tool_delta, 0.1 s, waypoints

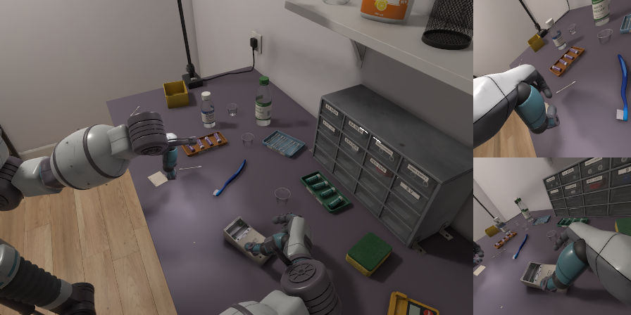R 48 649 472, -58 62 53, 68 1 73, 56, tips 22 6 153, 21 110 155, 8 54 93. L -215 653 710, 0 100 -1, 15 -1 -99, 10, tips 24 -36 133, 26 -80 135, 9 -54 93. Camera 703, -2 65 76, 100 3 0

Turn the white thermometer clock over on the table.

R475483525500500500501t500500500i500500500m500500501 L500500500500501500499t500499499i499500500m500500500
